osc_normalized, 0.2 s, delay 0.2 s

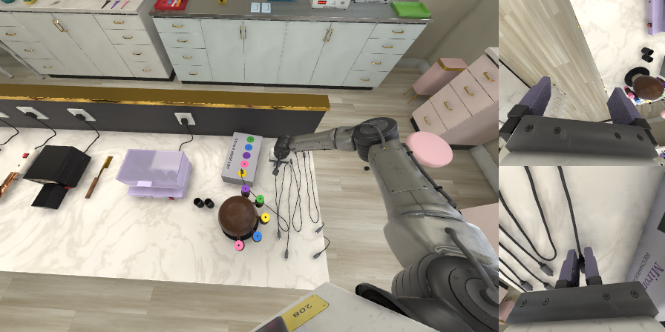R 514 -335 38, 3 1 -100, 54 84 3, 13. L 300 470 480, 0 0 -100, 42 -91 0, 94. Base. Head -26 64. Camera 216 -27 821, 40 -19 -90, -44 -90 0

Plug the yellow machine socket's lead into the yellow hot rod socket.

[-0.203, 0.148, 0.158, 0.303, 0.150, -0.180, 1.00, 0.000, 0.000, 0.000, 0.000, 0.000, 0.000, -1.00, 0.000, 0.000, 0.000, 0.000, 0.000]
